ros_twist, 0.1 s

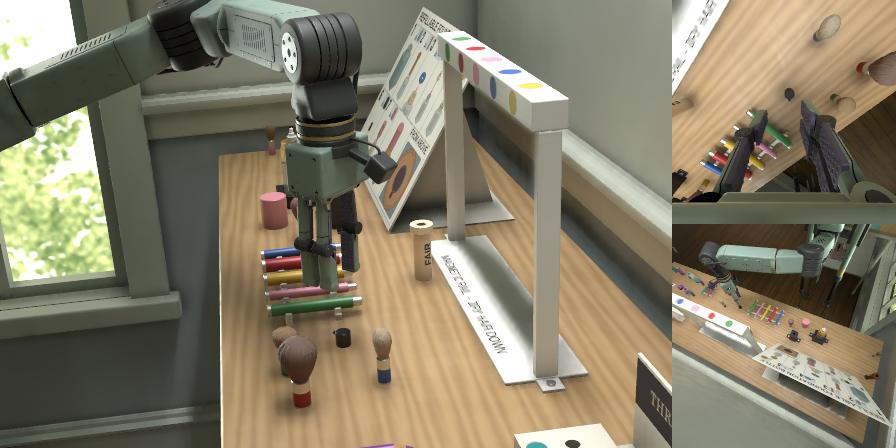R 730 -287 95, -1 1 -100, -67 -74 0, 42. Camera 705 -1260 517, 3 93 -36, 100 -6 -7

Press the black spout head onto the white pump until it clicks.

twist: {linear: {x: 0.005, y: -0.032, z: -0.111}, angular: {x: 0.02, y: -0.01, z: 0.29}}
gripper: {position: 0.042}
